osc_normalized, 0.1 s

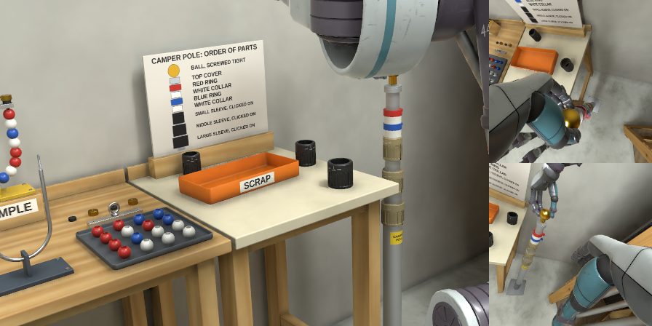R 539 -364 1166, 0 0 -100, 100 0 0, 119, tips 21 -14 152, 30 130 154, 6 130 155. L 803 -177 1109, -14 -50 -86, -24 -82 52, 42, tips 21 -26 153, 30 -88 154, 6 -89 153. Camera -815 522 1367, 95 -15 -29, -18 -98 -7

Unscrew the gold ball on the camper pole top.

[0.000, 0.000, 0.000, 0.000, 0.000, 0.000, -1.00, 0.000, 0.000, 0.000, 0.000, 0.000, 0.000, 0.000, 0.000, 0.000, -0.001, 0.003, 0.003, 0.001, -0.002, 0.116, 0.54, -0.009, 0.053, 0.013, 0.002, -0.031, 0.007, -0.001, -0.014, 0.005]
